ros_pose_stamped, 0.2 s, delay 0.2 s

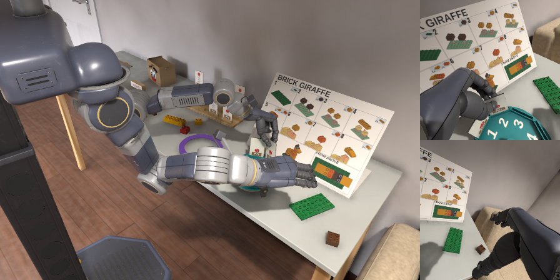R 399 -470 198, 49 -4 -87, 77 -45 45, 96, tips 15 -12 123, 21 106 124, 4 106 125, -13 107 122, -28 104 102. L 581 -265 125, 0 -46 -89, -99 12 -7, 0, tips 15 -39 123, 23 -52 125, 5 -52 124, -10 -43 56, -22 -42 50. Camera -80 -779 710, 50 64 -58, 79 -61 1
right_pose: {position: {x: 0.3992, y: -0.4697, z: 0.1981}, orientation: {x: 0.826, y: 0.503, z: 0.205, w: 0.149}}
right_gripper: {position: 0.0960}
right_thumb: {thumb_x: 0.0150, thumb_y: -0.0121, thumb_z: 0.1231}
right_index: {index_x: 0.0211, index_y: 0.1057, index_z: 0.1242}
right_middle: {middle_x: 0.0040, middle_y: 0.1063, middle_z: 0.1253}
right_ring: {ring_x: -0.0125, ring_y: 0.1067, ring_z: 0.1216}
right_little: {little_x: -0.0281, little_y: 0.1044, little_z: 0.1022}
left_pose: {position: {x: 0.5813, y: -0.2653, z: 0.1251}, orientation: {x: 0.639, y: -0.732, z: 0.179, w: 0.153}}
left_gripper: {position: 0.0000}
left_thumb: {thumb_x: 0.0151, thumb_y: -0.0393, thumb_z: 0.1235}
left_index: {index_x: 0.0235, index_y: -0.0516, index_z: 0.1250}
left_middle: {middle_x: 0.0051, middle_y: -0.0521, middle_z: 0.1237}
left_ring: {ring_x: -0.0099, ring_y: -0.0434, ring_z: 0.0556}
left_little: {little_x: -0.0220, little_y: -0.0418, little_z: 0.0505}

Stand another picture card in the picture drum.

right_pose: {position: {x: 0.3992, y: -0.4696, z: 0.1981}, orientation: {x: 0.826, y: 0.503, z: 0.205, w: 0.150}}
left_pose: {position: {x: 0.5793, y: -0.2585, z: 0.1190}, orientation: {x: 0.703, y: -0.682, z: 0.170, w: 0.107}}
left_thumb: {thumb_x: 0.0172, thumb_y: -0.0525, thumb_z: 0.1185}
left_index: {index_x: 0.0213, index_y: -0.0435, index_z: 0.1221}
left_middle: {middle_x: 0.0050, middle_y: -0.0454, middle_z: 0.1201}
left_ring: {ring_x: -0.0100, ring_y: -0.0428, ring_z: 0.0559}
left_little: {little_x: -0.0215, little_y: -0.0415, little_z: 0.0508}
